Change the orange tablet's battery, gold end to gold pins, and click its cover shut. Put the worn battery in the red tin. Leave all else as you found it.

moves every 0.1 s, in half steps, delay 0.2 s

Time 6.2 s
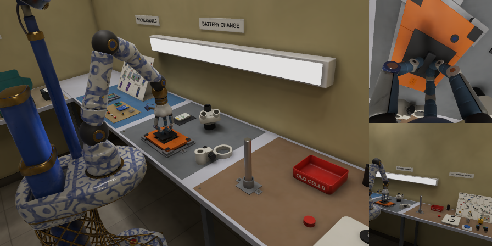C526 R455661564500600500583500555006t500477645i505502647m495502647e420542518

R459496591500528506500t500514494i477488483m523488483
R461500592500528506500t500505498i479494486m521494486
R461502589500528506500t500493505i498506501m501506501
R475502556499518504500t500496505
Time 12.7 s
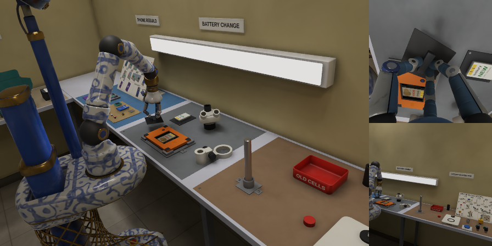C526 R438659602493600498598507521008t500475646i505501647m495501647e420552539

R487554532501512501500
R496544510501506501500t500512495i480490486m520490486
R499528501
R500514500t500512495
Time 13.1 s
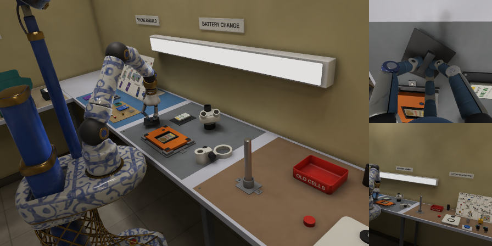C526 R434669611491600499599509510008t500475646i505501647m495501647e421559548

Rm520491487
Ri481490487
hold
Rt500493500i498501498m502501498
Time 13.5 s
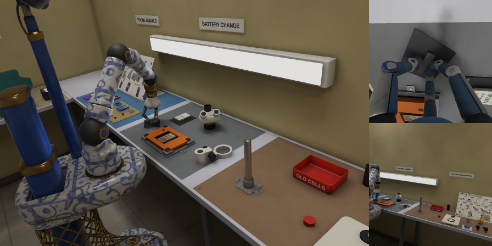C526 R434671611491600499599509510008t500474646i505501647m495501647e422560549

Rt500488502i503503500m498503500
Rt500488502
Rt500488502i501502500
Rt500488501m500501499
Rt500488500i499500499
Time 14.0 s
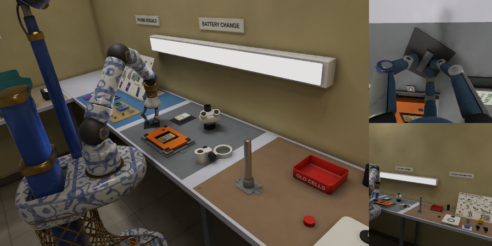C526 R434671611491600499599509510021t500461648i508504647m493504647e422560549

Rt500488500
Rt500489499
Rt500489499
Rt500491499
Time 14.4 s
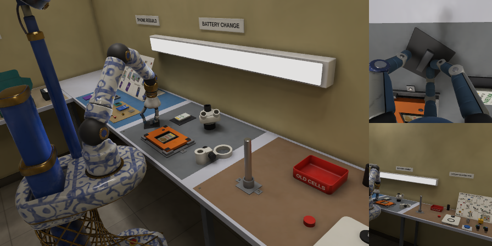C526 R434671611491600499599509510031t500447648i507504647m492504646e422560549

Rt500494499
hold
hold
R501478499500502500500
R503456491499506499500
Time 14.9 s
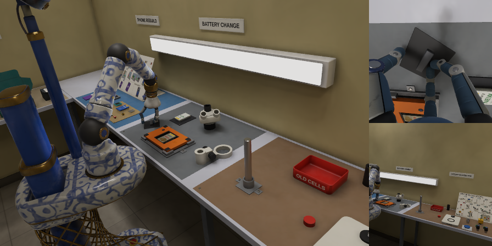C526 R434671611491600499599509510037t500438647i507504647m492504646e422560549

R513448466499516499500
R525454441497528497500
R533466427496536496500
R533480424494538495500
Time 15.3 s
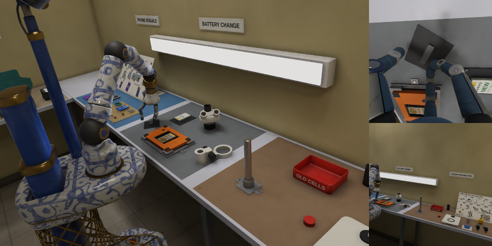C526 R436663606492600500600508502037t500438647i507504647m492504646e419553541

R531490425494538495500
R530494430494538495500
R530496432496538493500
R527498433496538493500
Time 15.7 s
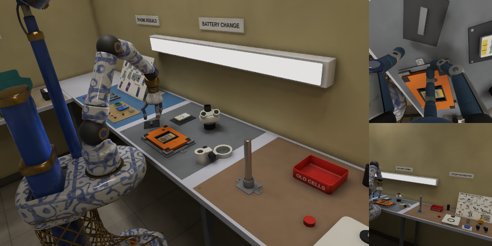C526 R443659590495600498596504474037t500438647i507504647m492504646e417546532

R527498433496538493500
R529500431496536493500
R530502430497536492500
R530504427498538493500
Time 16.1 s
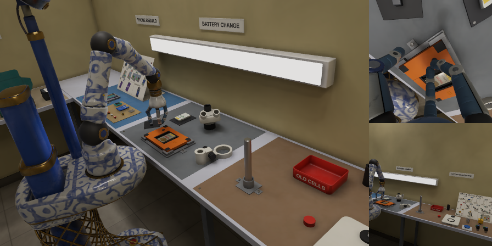C526 R449658576499600497585499448037t500438647i507504647m492504646e414543526

R533508421498538493500
R534512420497536494500
R528516438498526496500
R518520460500516497500
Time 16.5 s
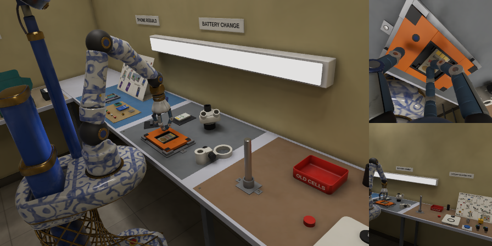C526 R456660559503600496567495426037t500438647i507504647m492504646e413540520

R508514480499508499500
hold
hold
hold
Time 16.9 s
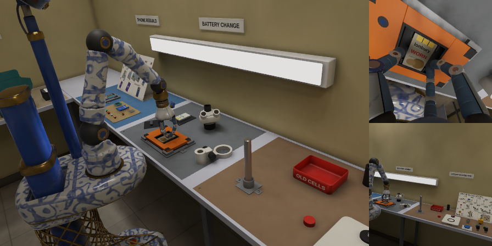C526 R460663552504600495558493419037t500438647i507504647m492504646e414541519

R500502500
R499506501501500501500
R497510500
R497510500
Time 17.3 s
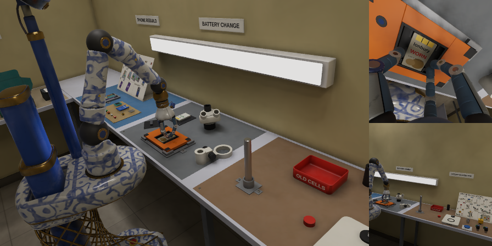C526 R459663552504600495559494419037t500438647i507504647m492504646e415541520

R500510500
R500510500
R500510500
R500510500
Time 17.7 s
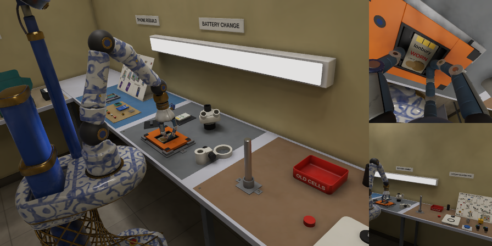C526 R459666552504600495559494419037t500438647i507504647m492504646e416541521

R500510500
R500510500
R500508500
R499504501
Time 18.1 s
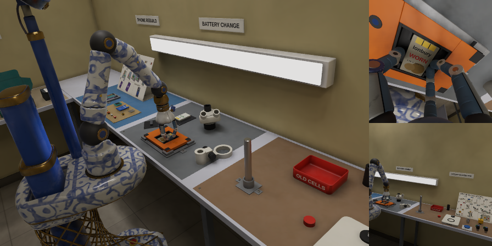C526 R459668552504600495559494419037t500438647i507504647m492504646e417542522

Rt500499500
Rt500497500m501500500
R499502501i499500500
Rt500498501
Rt500498501
Rt500510500i496498500m504497500
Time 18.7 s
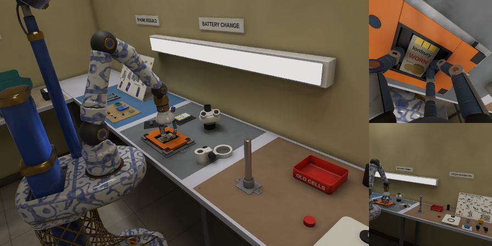C526 R459668552503600496558495419038t500437647i507504647m493505647e417542522

hold
hold
Rt500503500i497498498m503498498
Rt500519499i479487484m521487484
Rt500537493i465479464m535479464
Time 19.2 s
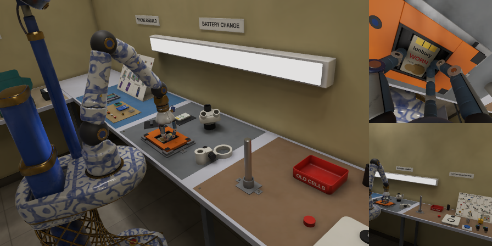C526 R459668552503600496559495419033t500442647i507504648m493504648e417542522

R500500500t500549486i458475448m542475448
R500496500m541476449
R500492500t500548486i459476450m541476450
R501486499
R501482499
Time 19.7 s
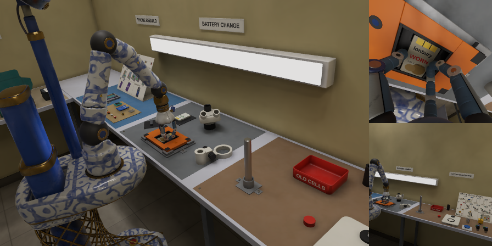C526 R459668552504600495559494419028t500445646i505503646m496503646e417542522

R500480500t500545487i459475449
R500478500
R500478500
R500484500
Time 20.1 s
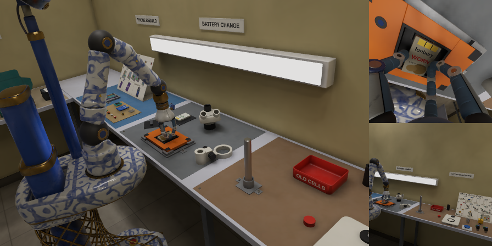C526 R459664552504600495559494419028t500447646i504505647m496505647e415541520

R500492500
hold
hold
R500474500t500540490i461475455m538475456
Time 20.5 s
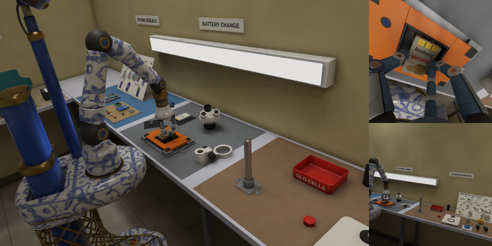C526 R459662552504600495559494419028t500447646i504505647m496505647e414540519

R501446499499498499500t500537492i463477460m536477461
R507420498498498493500t500534493i465477463m535478464
R516404501497500489500t500533494i466478466m533478466
R528398499494500483500t500531495i467479468m533479468
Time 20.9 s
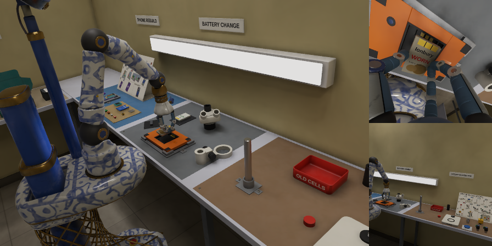C526 R460652552506600495559492420028t500447646i505505647m496505647e409538513

R542402496491500478500t500530495i468479469m532479469
R559412495491500472500m531480470
R573426495489500471500t500529495i468480470
R586444493489498468500m531480471
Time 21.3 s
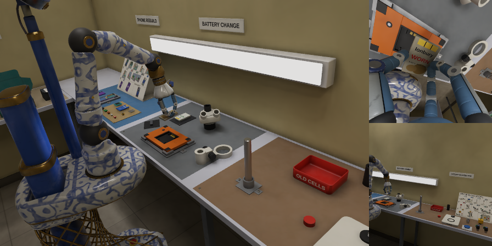C526 R469631551522597490557479421028t500447646i505505647m496505647e404536505

R596460494488498466500i469480471
R603476492489498465500
R606488492489500465500m530480472
R606496492490498466500t500528496
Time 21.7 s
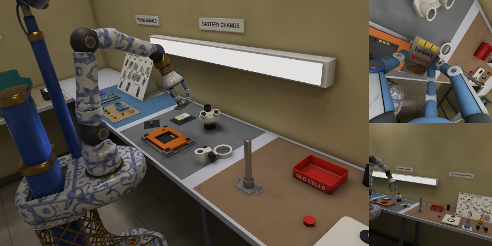C526 R489621549543588482550460424028t500447646i505505647m496505647e406537509

R607502493490498469500
R609506492491498472500
R609508489492498476500
R606508489494498480500i469481472
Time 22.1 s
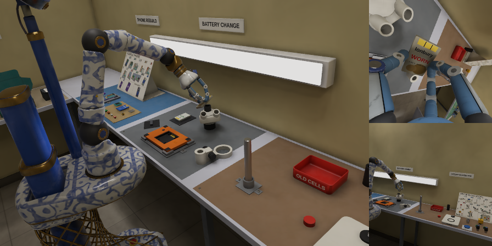C526 R513621547561575476540444427028t500446646i505504647m495504647e414540518

R599510491495498485500m530481472
R575514493
R548516495
R523512496
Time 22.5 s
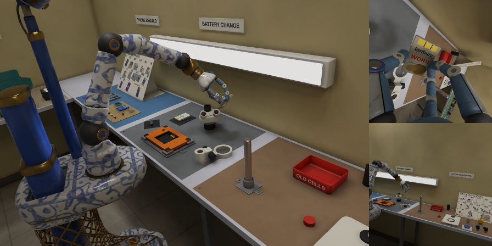C526 R533622546569568474535438430028t500446646i505504647m495504647e424546526

R507506498
R500500500
R499500501500500497500
hold
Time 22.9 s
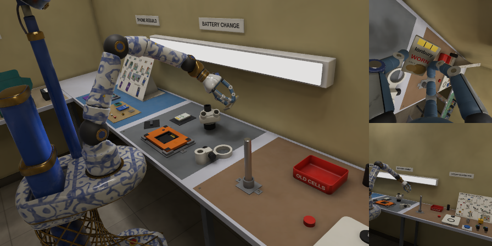C526 R536624545569568474535438430028t500446646i505504647m495504647e427548528

hold
hold
B502494500
R500498500 B505484500
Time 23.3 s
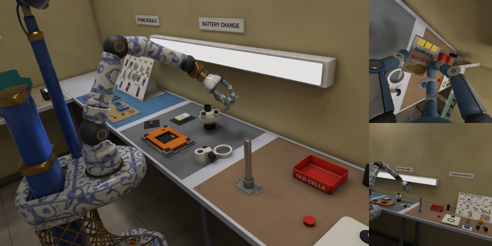C526 R536624545570567474534437430028t500446646i505504647m495504647e426548528

B509472500
B513461500
B516452500
B518445500
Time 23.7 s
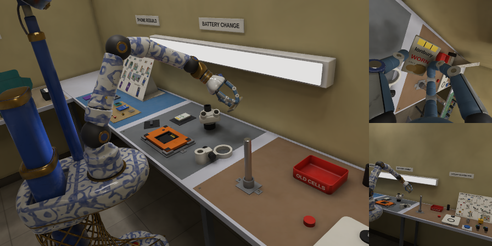C526 R542624536570567474534437430028t500446646i505504647m495504647e433548518

B520441500
B521439501
B521438501
B520440500
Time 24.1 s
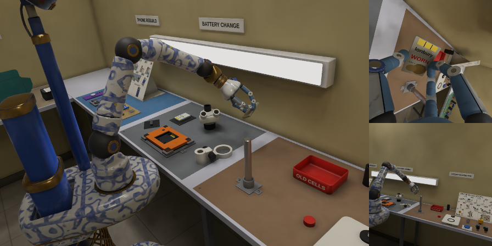C526 R557624514570567474534437430028t500446646i505504647m495504647e447548497

B518445500
B515453500
B513462500
B510472500
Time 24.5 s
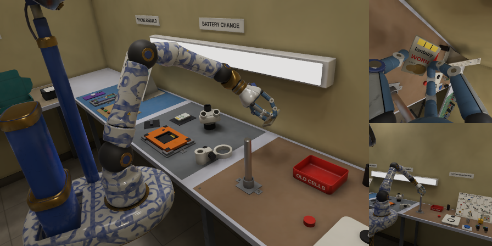C526 R571624494570567474534438430028t500446646i505504647m495504647e461548476

B506482500
hold
hold
hold
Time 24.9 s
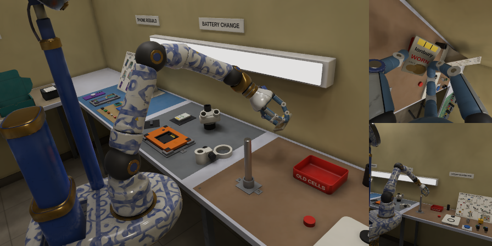C526 R576624486570567474534438430028t500446646i505504647m495504647e466548469

hold
hold
hold
R516490482501500501500
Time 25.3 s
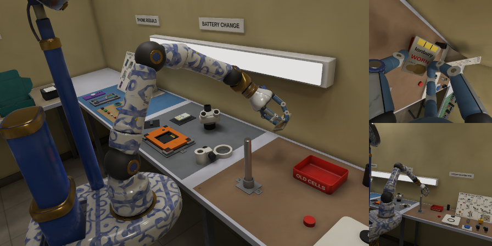C526 R576624487570567474534437430028t500446646i505504647m495504647e466548469

R534482463502500504500
R555482441506500511500
R568490427509500519500
R578496417511498527500
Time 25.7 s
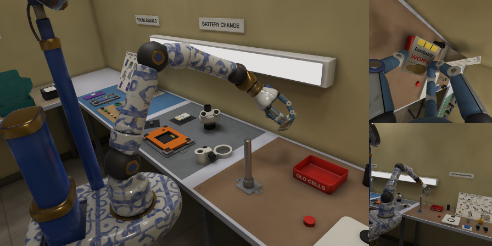C526 R583621480567570475536440429028t500446646i505504647m495504647e471548465

R578506419514498532500
R571526427515498533500
R561550434517498535500
R549574447515498533500
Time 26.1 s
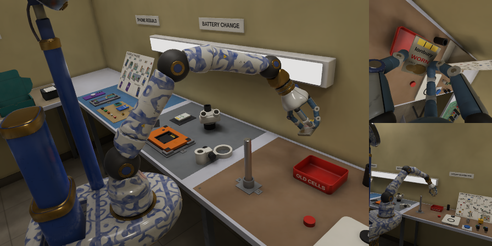C526 R598624463549585483548457424028t500446646i505504647m495504647e489557454

R540590460515500531500
R526600475512500525500
R516598485509498519500
R508576494505500510500
